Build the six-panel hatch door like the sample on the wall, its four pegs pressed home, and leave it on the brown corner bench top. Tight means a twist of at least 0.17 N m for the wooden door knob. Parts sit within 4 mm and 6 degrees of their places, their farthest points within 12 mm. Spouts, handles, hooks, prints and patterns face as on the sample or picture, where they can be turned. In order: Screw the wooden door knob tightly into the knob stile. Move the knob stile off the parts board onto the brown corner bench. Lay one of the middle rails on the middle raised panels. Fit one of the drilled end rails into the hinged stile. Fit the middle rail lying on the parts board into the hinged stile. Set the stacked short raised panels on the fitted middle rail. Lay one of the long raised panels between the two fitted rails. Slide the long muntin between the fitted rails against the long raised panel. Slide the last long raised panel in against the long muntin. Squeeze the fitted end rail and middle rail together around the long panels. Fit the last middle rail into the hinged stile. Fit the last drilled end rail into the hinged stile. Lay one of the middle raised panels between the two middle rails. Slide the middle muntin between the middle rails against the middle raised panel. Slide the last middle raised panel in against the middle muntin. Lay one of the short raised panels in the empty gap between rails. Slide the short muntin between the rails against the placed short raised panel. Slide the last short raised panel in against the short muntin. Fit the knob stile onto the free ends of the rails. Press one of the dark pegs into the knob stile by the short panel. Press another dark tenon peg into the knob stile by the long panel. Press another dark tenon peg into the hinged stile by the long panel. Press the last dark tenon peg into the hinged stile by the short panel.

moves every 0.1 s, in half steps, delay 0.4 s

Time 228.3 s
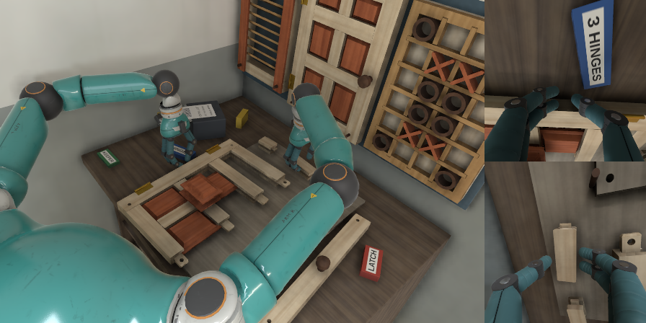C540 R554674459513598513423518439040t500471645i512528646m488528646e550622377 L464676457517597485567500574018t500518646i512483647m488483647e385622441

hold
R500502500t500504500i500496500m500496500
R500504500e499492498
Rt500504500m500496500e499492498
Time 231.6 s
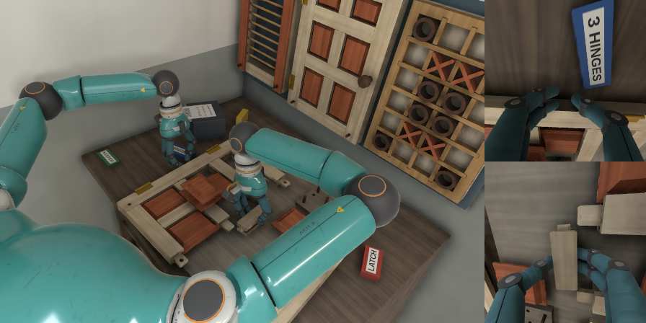C540 R516677405515598489428518567026t500478645i512521645m488521645e561612360 L464676457517597485567500574018t500518646i512483647m488483647e385622441

R494504509500508500500
hold
Lm500500499
hold
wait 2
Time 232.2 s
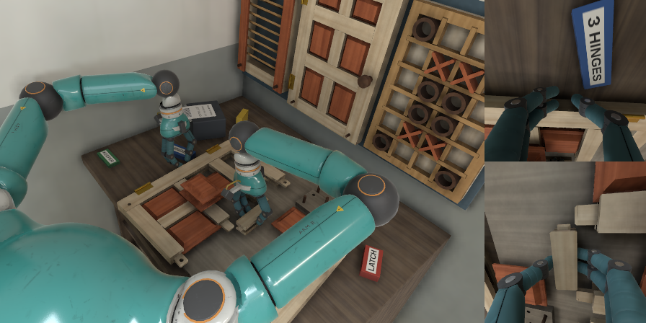C540 R515677406514598489430518569026t500478645i512521645m488521645e561612361 L464676457517597485567500574018t500518646i512483647m488483647e385622441

R501502504
hold
hold
R501500502
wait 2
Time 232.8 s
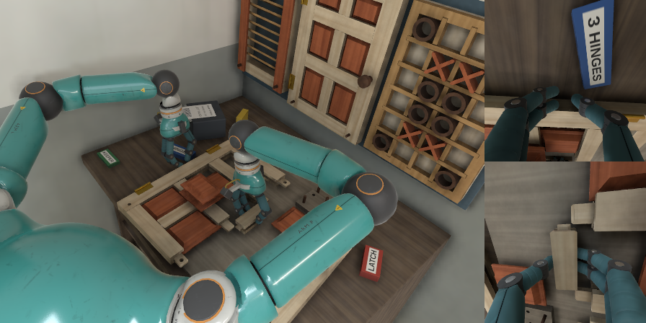C540 R515677406514598489430518569026t500478645i512521645m488521646e561612361 L464676457517597485567500574018t500518646i512483647m488483646e385622441

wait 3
R500502503
R496502505
R495502506
R493502508e492494509
R492502509
R492502509
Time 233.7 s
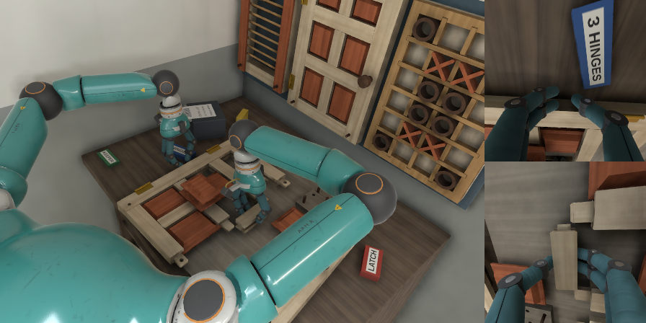C540 R515677407514598489430518569026t500478645i512521645m488521646e561612361 L464676457517597485567500574018t500518646i512483647m488483646e385622441

R493502508
R493502508 Lm500500501
R492502509
R492502509
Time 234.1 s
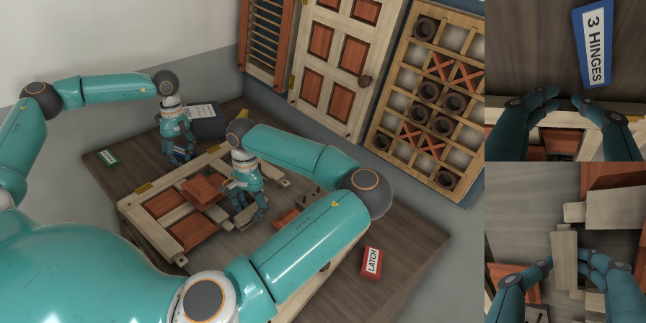C540 R514677409514598489430518569026t500478645i512521645m488521646e559612363 L464676457517597485567500574018t500518646i512483647m488483646e385622441

R490502507
R490502507t500524490i500483495
R492502509
R492502509
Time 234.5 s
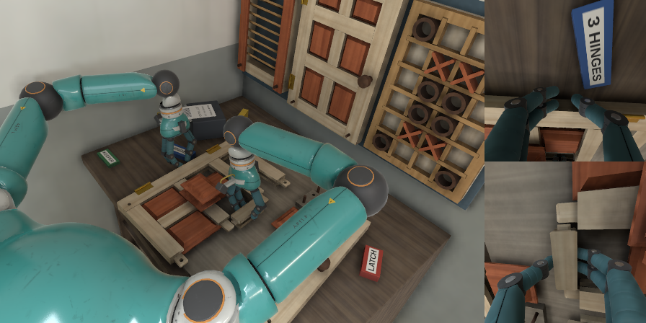C540 R512677410514598489430518569026t500478645i512521645m488521646e558612365 L464676457517597485567500574018t500518646i512483647m488483647e385622441

R492502509
R492502506 Lm500500499
hold
hold
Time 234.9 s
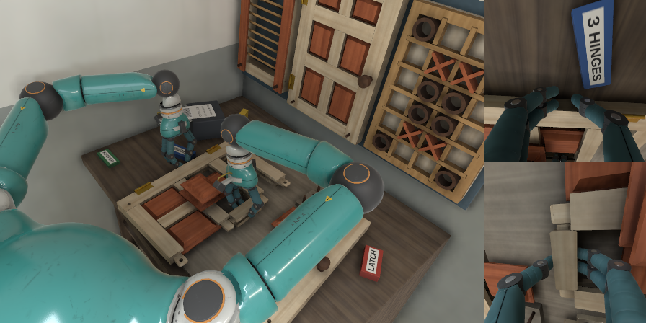C540 R511677412514598488430518569026t500478645i512521646m488521646e556612367 L464676457517597485567500574018t500518646i512483647m488483647e385622441

hold
R485500514
R475500526
R467500532
R465500534 Lm500500501
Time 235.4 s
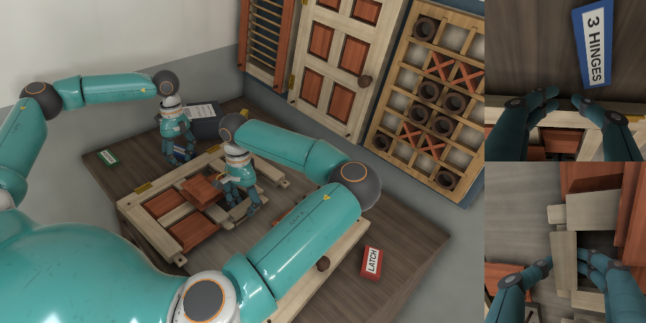C540 R510677412514598488430518569026t500478645i512521646m488521646e555612368 L464676457517597485567500574018t500518646i512483647m488483646e385622441

R465500534
R465500534
R467500530e468496527
R474500525
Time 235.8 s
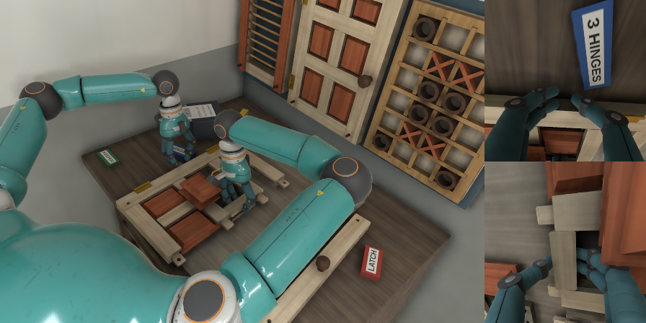C540 R506677416514598488430519569026t500478645i512520646m488520645e552613372 L464676457517597485567500574018t500518646i512483647m488483646e385622441

R484500515
R492500506
hold
Lm500499500
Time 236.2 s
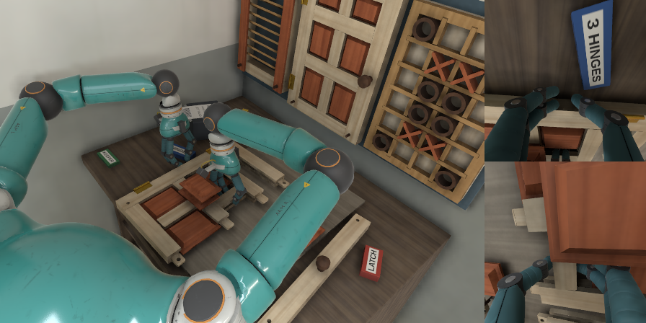C540 R499677423514598488430518569026t500477645i512520646m488520645e545613379 L464676458517597485567500574018t500518646i512483647m488483647e385622441

Rt500519492i500488496m500487496
Rt500507498i500496499m500496499
Rt500499500i500501500m500501500
Rt500498500i500502500m500502500
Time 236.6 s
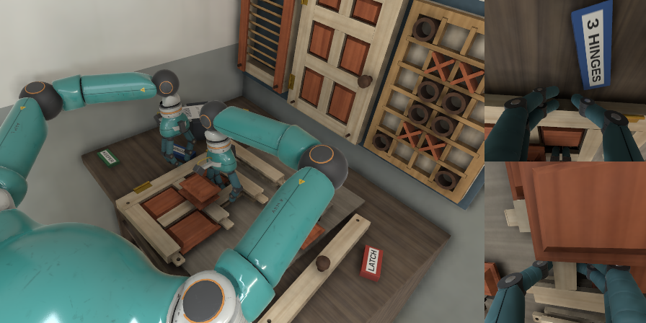C540 R498677425514598488430518569026t500477645i512520646m488520645e544613380 L464676458517597485567500574018t500518646i512483647m488483647e385622441

Rt500498500i500504500m500504500
Rt500498499i500505500m500505500
Rt500497500i500507501m500506501
Rt500497499i500508501m500505501
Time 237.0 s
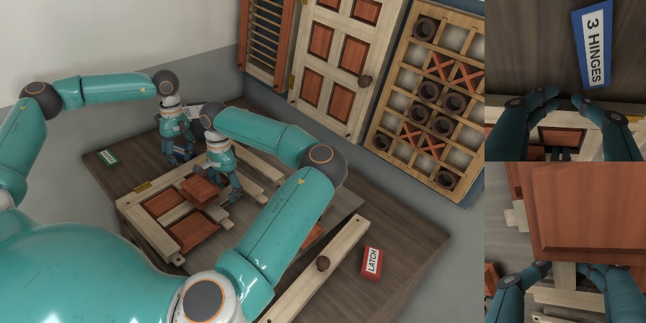C540 R497677425514598488430518569029t500475646i512520646m488521646e544613380 L464676458517597485567500574018t500518646i512483647m488483646e385622441

R500498500t500498500i500508501m500505501
R502490503t500499500i500507501m500506501
R505480506t500501500i500507501
R504470505t500501500i500503501m500501500
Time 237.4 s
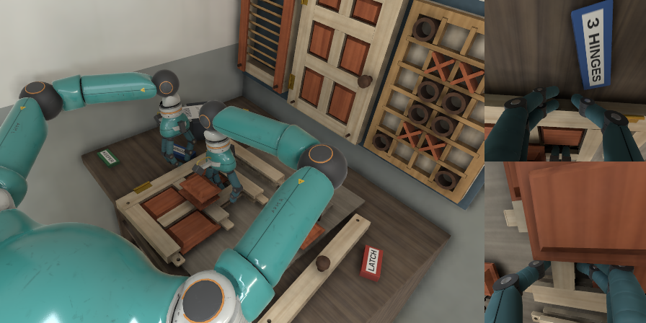C540 R497677425514598489430518569036t500471646i512524646m488525646e543613380 L464676457517597485567500574018t500518646i512483647m488483646e385622441

R503466500i500498500m500499500
R502478499m500498500
hold
R500500500i500498500
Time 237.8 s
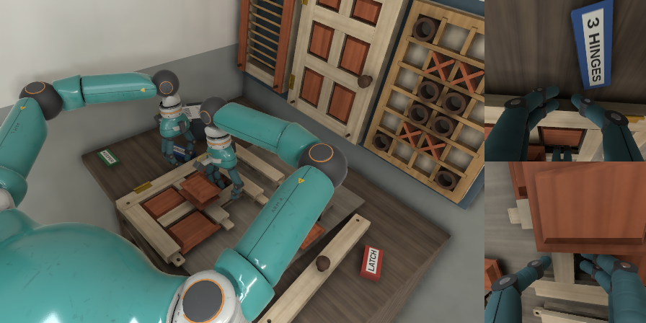C540 R498674426514598489430518569044t500470645i512532647m488530647e543612380 L464676457517597485567500574018t500518646i512483647m488483647e385622441

hold
R502500499t500496500i500504500m500504500
R514492492t500487500i500512500m500513500
R526484485500502500500t500479500i500521500m500521500
R532488483501522502500t500475500i500524500m500525500
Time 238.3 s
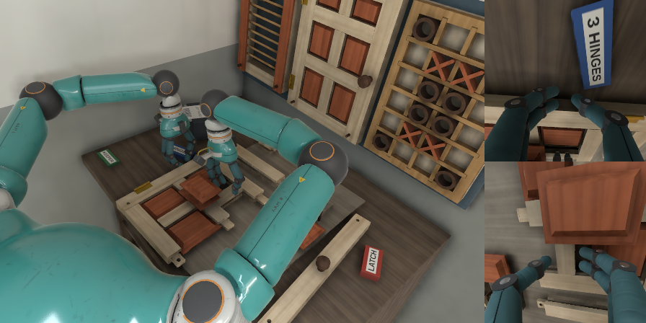C540 R498670426514598489430518569041t500471645i512529647m488529647e543610379 L464676457517597485567500574018t500518646i512483647m488483647e385622441

R534496482504544505500t500482500e532492466
R542500479505556504500
R551498474507562502500 Lm500500501
R557498470507564502500
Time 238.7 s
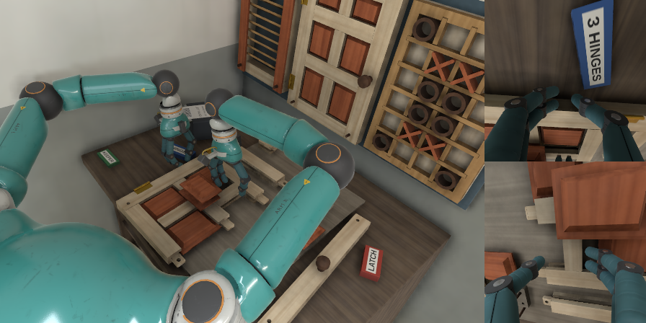C540 R502668423514598488432518571069t500456646i512542647m488542647e545609377 L464676457517597485567500574018t500518646i512483647m488483647e385622441

R562500466507564502500
R564502465507562502500
R564500465506562501500e539496428
R564496465507564500500e532492429
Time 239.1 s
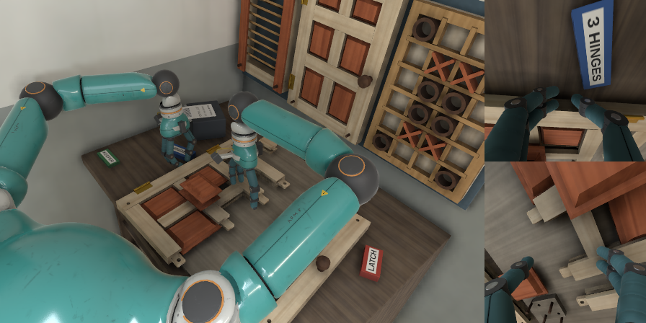C540 R512668419506599489468513594096t500443646i512556647m488556647e554608368 L464676457517597485567500574018t500518646i512483647m488483647e385622441

R560492467507564500500 Lm500500499
R556496471506562498500
R548502474506562495500
R542502479505554496500
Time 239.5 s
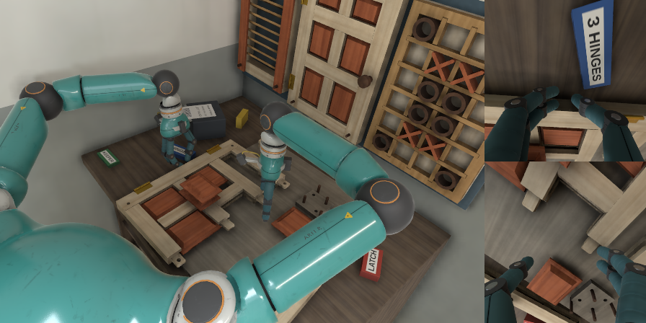C540 R526668411500600493516507598096t500442646i512556647m488556647e564608353 L464676457517597485567500574018t500518646i512483647m488483647e385622441

R536504481503544498500
R531514484502526496500
R525522486
R514516492500500500500
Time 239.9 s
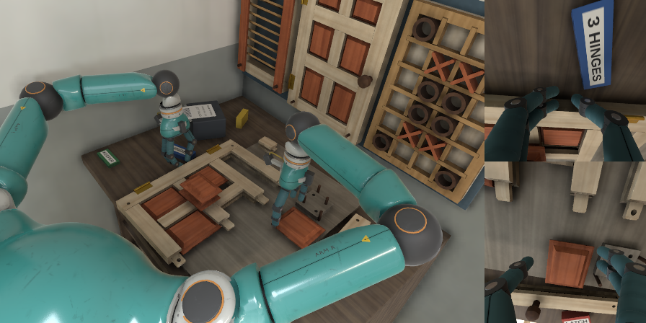C540 R537667405499600498560502580096t500442646i512556647m488556647e569609339 L464676457517597485567500574018t500518646i512483647m488483646e385622441

hold
R500500500
hold
hold
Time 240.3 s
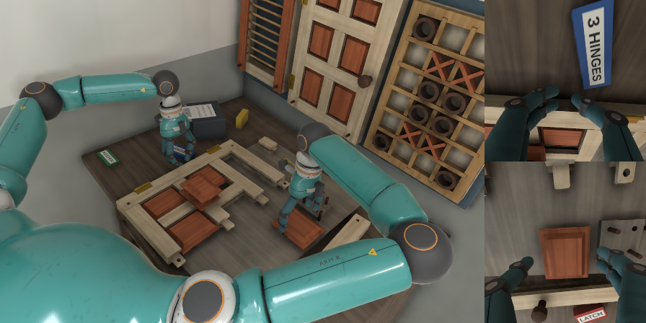C540 R544670402500600500572500570096t500442646i512556647m488556647e571610332 L464676457517597485567500574018t500518646i512483647m488483646e385622441

R495506504
R492514506
R494522505
R497526502
R500526500
R500522500
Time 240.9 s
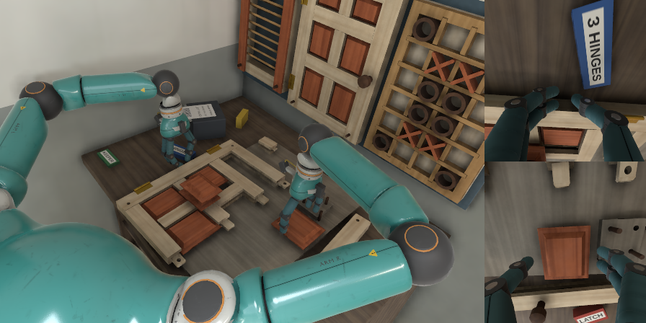C540 R543671402500600500572500570096t500442646i512556647m488556647e571611332 L464676457517597485567500574018t500518646i512483647m488483646e385622441

R499512498
R500504500 Lm500500501
hold
hold
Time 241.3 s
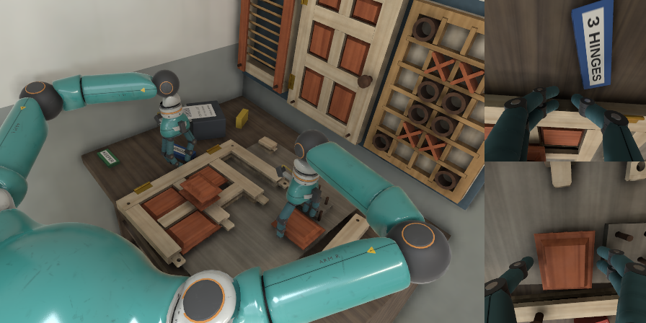C540 R543676402500600500572500570096t500442646i512556647m488556647e572612334 L464676457517597485567500574018t500518646i512483647m488483646e385622441

Rt500505500i500497500m500497500
Rt500506500i500496500m500496500
hold
Ri500496500m500496500
Ri500496500m500496500 Lm500499499
Rt500497500i500496500m500496500
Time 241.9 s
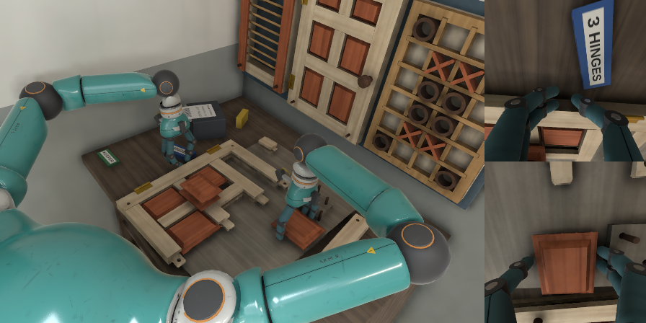C540 R543678402500600500572500570095t500443646i512556647m488555647e572613334 L464676457517597485567500574018t500518646i512483647m488483647e385622441

Rt500501500i500499500m500499500
Rt500508500i500496500m500496500
Rt500515500i500493500m500493500
Ri500491500m500492500
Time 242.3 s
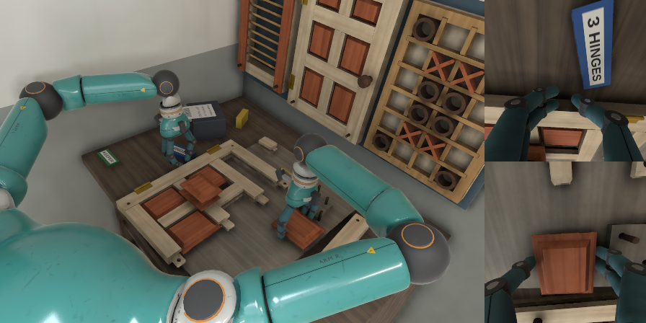C540 R543678402500600500572500570087t500447646i512551647m488551647e572613334 L464676457517597485567500574018t500518646i512483647m488483647e385622441

Rt500515500i500488500m500489500 Lm500501500
Rm500488500
R499498498500498500500
R489486496
R479476496500494500500e494484502
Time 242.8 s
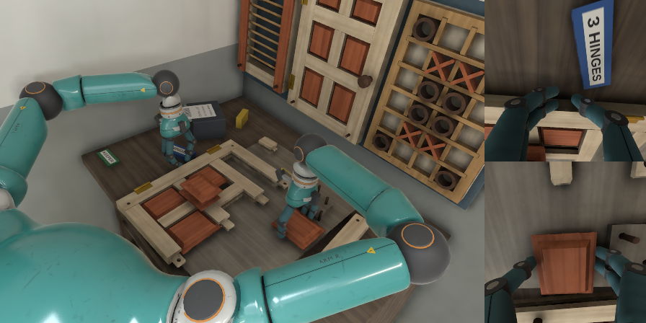C540 R543678402500600500572500570085t500449646i512551647m488551647e572613334 L464676457517597485567500574018t500518646i512483647m488482646e385622441

R471480494500474500500
R468490494500456500500
R470496493498446501500
R470498493498440501500
R470500493500438500500
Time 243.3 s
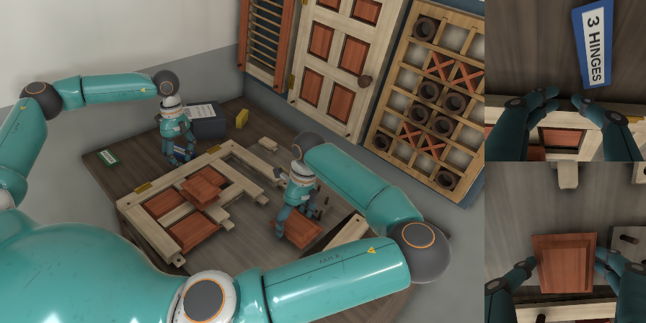C540 R540675402500600500570500572084t500449646i512550647m488550647e571611334 L464676457517597485567500574018t500518646i512483647m488483646e385622441

R471500494500438500500
R474498495498438501500e497496510
R476500495498438501500e498494507
R478500494501438502500
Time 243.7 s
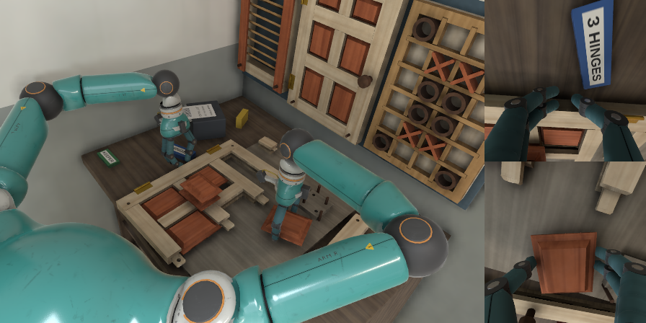C540 R533674400500600499537501593084t500449646i512550647m488550647e571611336 L464676457517597485567500574018t500518646i512483647m488483646e385622441

R479498496501440502500
R479498496500440500500
R482500496500438500500
R485502496500442500500
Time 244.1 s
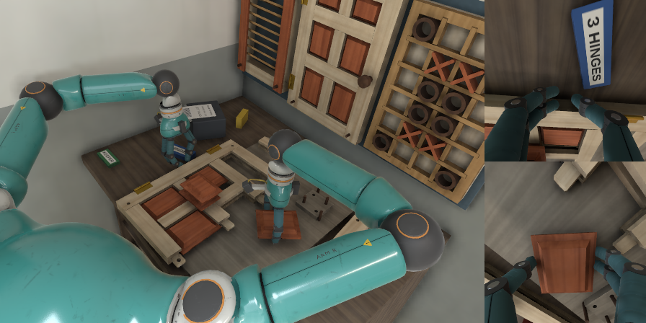C540 R527674399500600499490501599084t500448646i512550647m488550647e570610338 L464676457517597485567500574018t500518646i512483647m488483646e385622441

R488504497500448500500e498498507
R490514497498468501500
R494522499
R497518500
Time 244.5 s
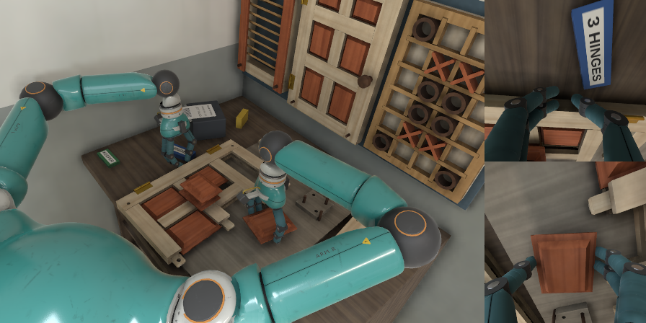C540 R523674398500600500446500584084t500448646i512550647m488550647e570611339 L464676457517597485567500574018t500518646i512483647m488483646e385622441

R500508500
R500502500502500499500
hold
hold
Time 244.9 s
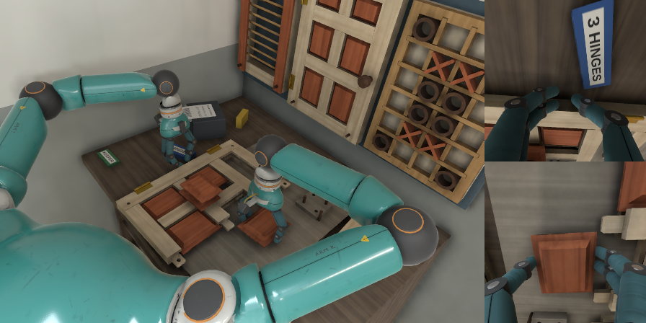C540 R521677397500600500426500568084t500448646i512550647m488550647e570612341 L464676457517597485567500574018t500518646i512483647m488483646e385622441

hold
hold
R501502502500504500500
R504502502500506500500
